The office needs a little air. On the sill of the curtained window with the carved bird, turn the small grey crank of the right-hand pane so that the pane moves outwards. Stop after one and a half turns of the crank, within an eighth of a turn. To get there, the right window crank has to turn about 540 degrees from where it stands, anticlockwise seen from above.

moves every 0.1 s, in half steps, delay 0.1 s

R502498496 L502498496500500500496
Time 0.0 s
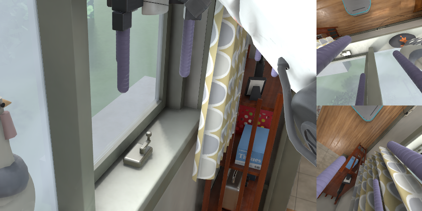C528 R584583471500600500459500409116e664569497 L496555380500600500460500409116e540527299

L502504504502500502500
R502498498 L505514516504500502485
L510532536506500504500
L513552559510500508489
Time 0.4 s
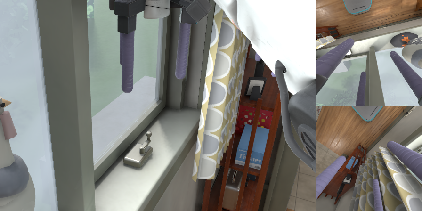C528 R584583471500600499459500409116e664570497 L497559385498600502460501409101e539528299

L514562573512500509500e470522507
L514564577515500511488e469524512
L514564575516500509500e473522515
L514564575514500509489e477520519
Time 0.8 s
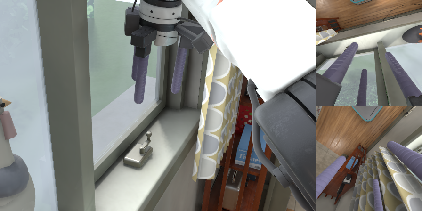C528 R584583471500600499459499409116e664570497 L500573402491599512459507409078e533532302

L514566575515500511500e477518525
L514566577517500511488e479518529
L512566576516500509500e482520533
L512566576514500509489e482520537
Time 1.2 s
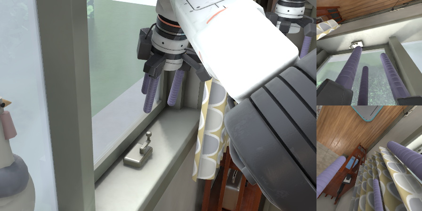C528 R584583471500600499459500409116e664569497 L502586417484597521459512410055e530535306

L510566576514500509500e484520541
L510566574517500511496e486520543
L508568574517500511500e488522547
L508568574514500509500e490522551
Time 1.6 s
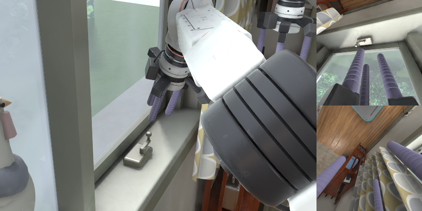C528 R584583471500600499459500409116e664569497 L504602434477592530458518411040e528539315

L503570572514500509500e493524554
L501570570517500511500e493526554
L499566564515500511500
L494560552512500509500
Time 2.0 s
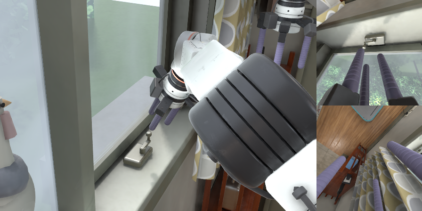C528 R584583471500600499459500409116e664569497 L505617451471587539456524414040e526544327

L492548538510500506500
L491530520508500504500
L494514508
hold
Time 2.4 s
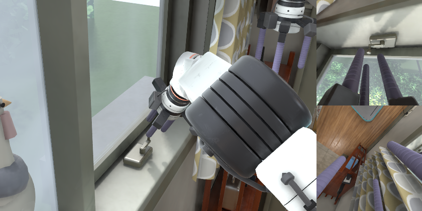C528 R584583471500600499459500409116e664569497 L503627459467583545455528415040e526547335

hold
hold
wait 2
L500496494
hold
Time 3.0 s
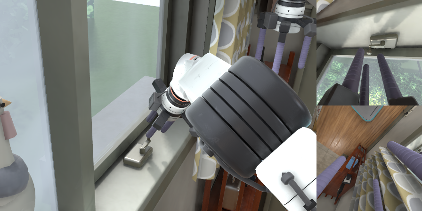C528 R584583471500600499459500409116e664569497 L503627459467583545455528415040e526547335

hold
hold
L494516508500500500496e491520516
L487536521500500500490e487534531
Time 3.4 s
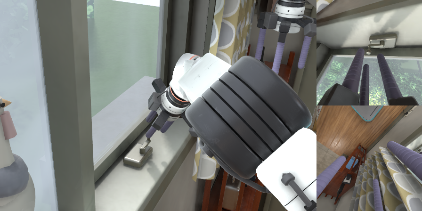C528 R584583471500600499459500409116e664569497 L503627459467583545455528415040e526547335

L485540521e489532531
L489530515e493524524
L496514506e497514514
Le498508506
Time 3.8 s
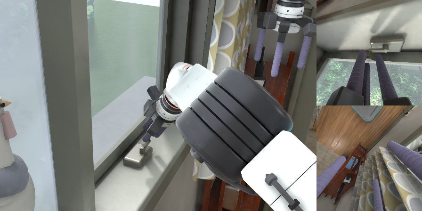C528 R584583471500600499459500409116e664569497 L500635463468583545455528415030e524553340

hold
L500496496500500502480
hold
hold
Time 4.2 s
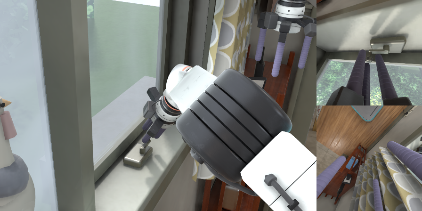C528 R584583471500600500459500409116e664569497 L500635463467583545454528415030e524553340

hold
hold
hold
hold
L494498498502500500504
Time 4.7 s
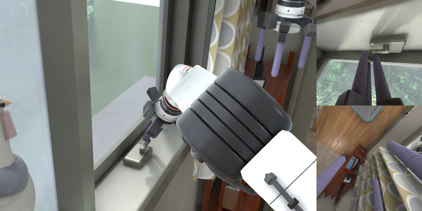C528 R584583471500600499459500409116e664569497 L500635464467583545455527415016e524553341

L484498501
L464498500500500500500
L448498494
L443498479e477522483
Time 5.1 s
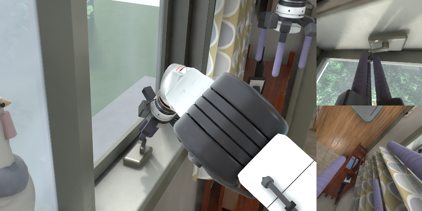C528 R585583471500600499459499409116e664569497 L495635465467583545455528415017e523555341

L452498462e475516469
L465498448
L481498441500500500490
L499498438
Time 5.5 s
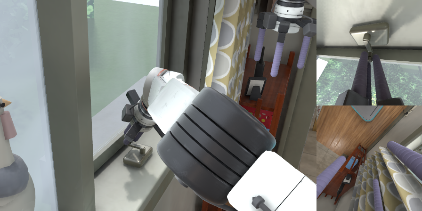C528 R584583471500600499459500409116e664569497 L486635456467583546455529415017e518556331

L515498441
L532498450e502482466
L542498460e505484474
L553498473498502500500e512482489
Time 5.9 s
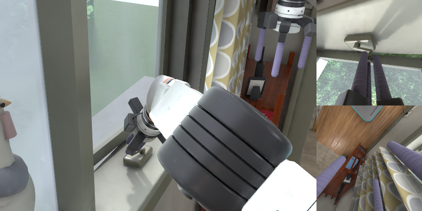C528 R584583471500600499459499409116e664569497 L490635447467582546455529415017e519552324

L559498487e514482505
L560498505e517486521
L555500521e516492535
L546500538e512502545
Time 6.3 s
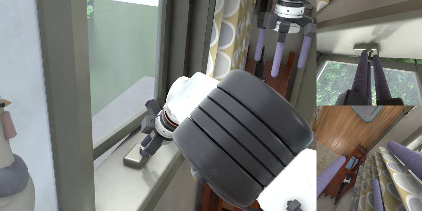C528 R584583471500600500459500409116e664569497 L500635446466583545455528415017e523547324

L534500550e508512552
R500500500 L515500557e504522552
L497500558e498528548
L478498551e492534540
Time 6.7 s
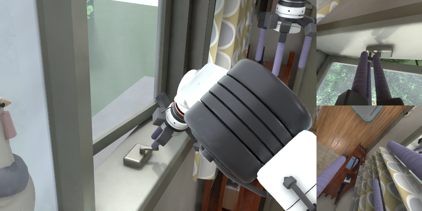C528 R585583471500600500459500409116e664570497 L505635456467583544455527415017e526547334

R500498496 L464498542e490536533
L451498526e485536521
L444498511e480534509
L442498493e480526495
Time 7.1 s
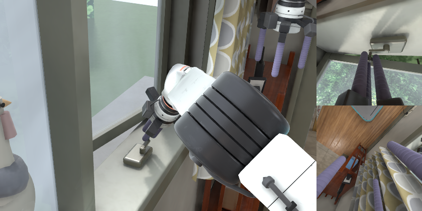C528 R584583471500600499459500409116e664569497 L498635464468583545455528415017e524554340

L443498477e479518483
L452496460e481508471
R502496494 L465496446e482502463
L483496439e486494457
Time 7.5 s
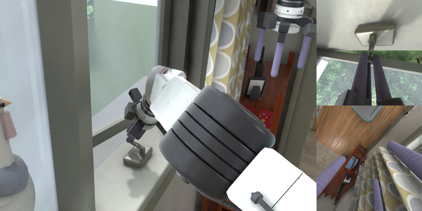C528 R584583471500600499459499409116e664569497 L487635460467583546455529416017e519557337

L501498438
L519498443
R502498498 L530498451
L530498467
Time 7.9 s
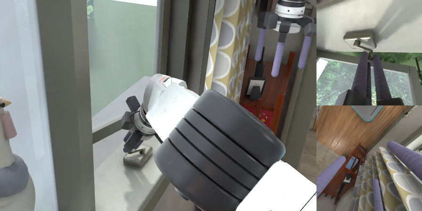C528 R584583471500600499459500409116e664569497 L488635448467582546455529416017e518553326

L523498481e500498492
L513498487
hold
L506498494498502500504
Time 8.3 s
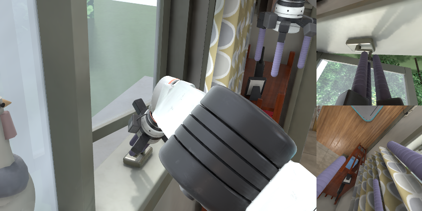C528 R584583471500600499459499409116e664569497 L491635446467583545455528415016e519551323

hold
hold
hold
hold
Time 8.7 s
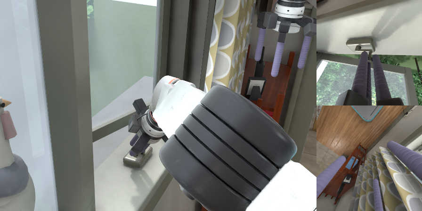C528 R584583471500600499459500409116e664569497 L491635445467583545455528415016e519551323

R502498496
hold
hold
L504498494500500500514
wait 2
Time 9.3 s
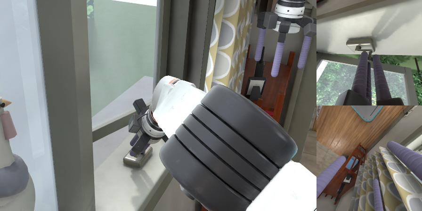C528 R584583471500600499459500409116e664569497 L492635445467583545455528415030e519551323

hold
L502492496
L508482490
L517462477500500500531
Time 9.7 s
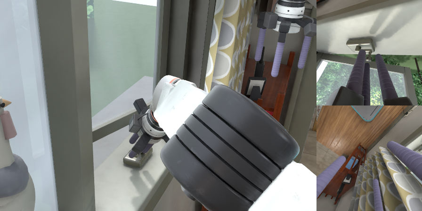C528 R584583471500600499459500409116e664569497 L492634445467583545455528415030e519550323

L528438461e512472459
L536424450500500500540e516468447
L537422446500500500540e521468445
L536430450500500500540e522472449
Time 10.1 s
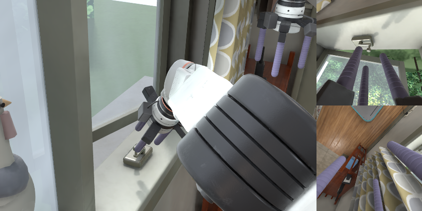C528 R584583471500600499459500409116e664569497 L498621436467583545455528415066e522544314

L532438456500500498540
L526452465500500498528
L517470475
L509484486
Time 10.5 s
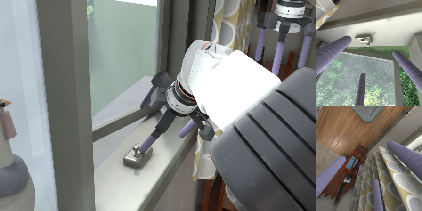C528 R584583471500600499459500409116e664569497 L504609428467583546455528416116e527538302

hold
L502498496
L502498496
hold
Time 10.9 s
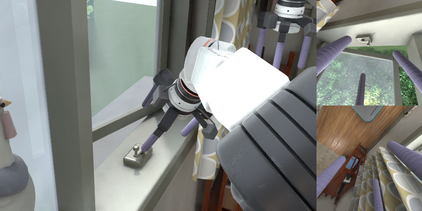C528 R584583471500600499459499409116e664569497 L505608427467583545455528415116e528537301

hold
hold
hold
hold
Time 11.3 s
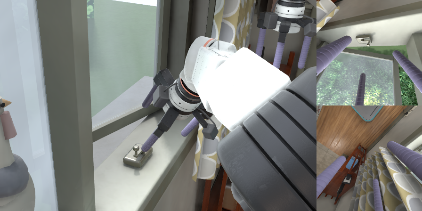C528 R584583471500600499459500409116e664569497 L505608427467583545455528415116e528537301

hold
hold
hold
hold
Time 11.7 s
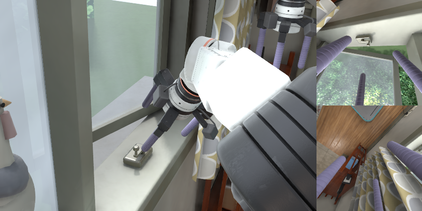C528 R584583471500600499459500409116e664569497 L505608427467583545455528415116e528537301

done
